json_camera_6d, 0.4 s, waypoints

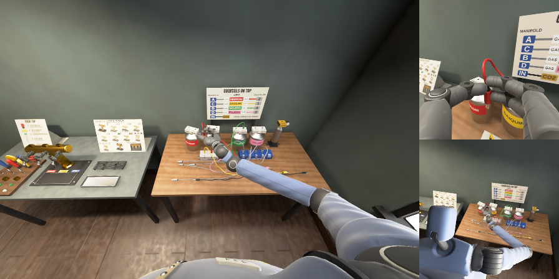R -38 -61 1004, -42 -51 75, 91 -24 34, 1, tips 0 -15 159, 15 3 160, -15 13 160. Base. Camera 971, 0 -72 -70
{"arm": {"position": [-0.038, -0.061, 1.004], "rotation": [-0.001, -0.824, -0.566, 0.909, -0.236, 0.343], "gripper": 0.001, "thumb": [0.000, -0.015, 0.159], "index": [0.015, 0.003, 0.160], "middle": [-0.015, 0.013, 0.160]}, "base": [0.000, 0.000, 0.000]}

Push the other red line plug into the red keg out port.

{"arm": {"position": [-0.114, -0.133, 1.098], "rotation": [0.069, -0.799, -0.598, 0.917, -0.185, 0.353], "gripper": 0.000, "thumb": [0.000, 0.002, 0.148], "index": [0.015, -0.009, 0.152], "middle": [-0.015, -0.001, 0.152]}, "base": [0.000, 0.000, 0.000]}
